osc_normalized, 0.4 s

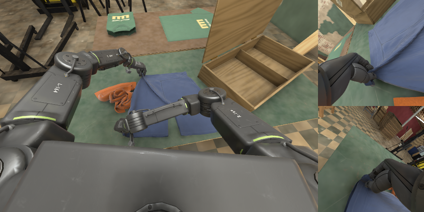R 246 195 48, 0 0 -100, 14 99 0, 0, tips 12 29 104, 18 40 105, 3 37 105, -11 39 102, -23 40 92. L 655 162 39, 0 0 -100, -50 87 0, 0, tips 13 -35 104, 18 -47 106, 5 -47 106, -11 -40 103, -23 -42 92. Base. Head 4 62. Camera 118 6 606, 46 3 -89, 7 -100 0

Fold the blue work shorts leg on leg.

[-0.001, -0.005, 0.029, 0.000, 0.000, 0.000, 1.00, 0.000, 0.000, 0.000, 0.000, 0.000, 0.000, 0.000, 0.000, 0.000, 0.000, 0.000, 0.000, 0.000, 0.000, 0.000, 0.002, -0.003, 0.019, 0.000, 0.000, 0.000, 1.00, 0.000, 0.000, 0.000, 0.000, 0.000, 0.000, 0.000, 0.000, 0.000, 0.000, 0.000, 0.000, 0.000, 0.000, 0.000, 0.000, 0.000, 0.000, 0.000, 0.000]
